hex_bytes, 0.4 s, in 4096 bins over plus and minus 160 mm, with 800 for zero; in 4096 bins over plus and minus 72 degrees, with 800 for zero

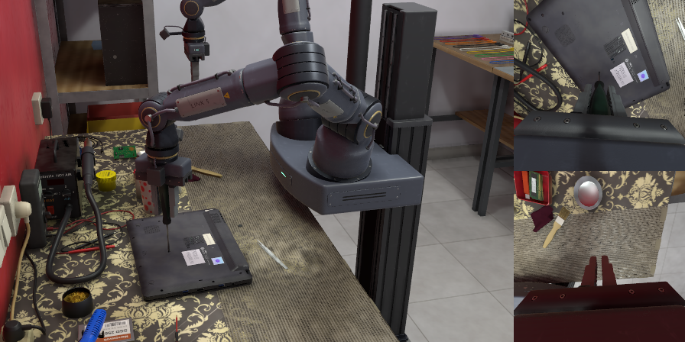R -186 514 1837, 0 100 0, -24 0 97, 8. L -192 620 1178, 0 100 0, 95 -1 -32, 26. Base. Camera 747, 0 41 91, 100 -1 0

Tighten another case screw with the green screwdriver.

800800800800800800EB78037F7801803807D2FFFF800800800
